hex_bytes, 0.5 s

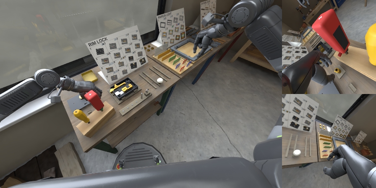R 294 276 459, 2 100 -2, -10 2 100, 14, tips 15 26 124, 16 67 125, 6 43 74, -10 40 66, -21 39 60. L -270 470 298, 0 100 0, -92 0 -40, 31, tips 15 -24 125, 24 -70 126, 6 -70 125, -10 -40 66, -22 -39 59. Base. Head -6 51. Camera 558, 1 82 58, 100 -1 0

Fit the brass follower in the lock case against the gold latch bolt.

7FC803803800800800DA280080080080080080080080080080080080080080080082F7E28F88027FE868AC6800800800800800800800800800800800800800800800800800800800800
